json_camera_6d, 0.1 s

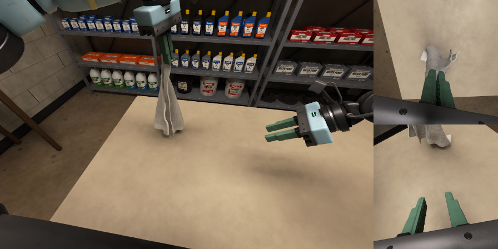R 247 24 427, -67 29 68, 42 -61 67, 34. L -51 -185 406, 11 65 75, -49 69 -53, 3. Base. Head 8 46. Camera 1342, 0 -70 -72
{"right": {"position": [0.247, 0.024, 0.427], "rotation": [-0.609, -0.740, -0.286, 0.422, -0.607, 0.674], "gripper": 0.034}, "left": {"position": [-0.051, -0.185, 0.406], "rotation": [0.865, 0.309, -0.395, -0.490, 0.693, -0.529], "gripper": 0.003}, "base": [0.000, 0.000, 0.000], "head": [0.148, 0.800]}

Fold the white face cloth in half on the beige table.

{"right": {"position": [0.242, 0.024, 0.426], "rotation": [-0.585, -0.749, -0.312, 0.425, -0.611, 0.668], "gripper": 0.034}, "left": {"position": [-0.034, -0.190, 0.385], "rotation": [0.898, 0.262, -0.354, -0.428, 0.710, -0.559], "gripper": 0.005}, "base": [0.000, 0.000, 0.000], "head": [0.148, 0.802]}
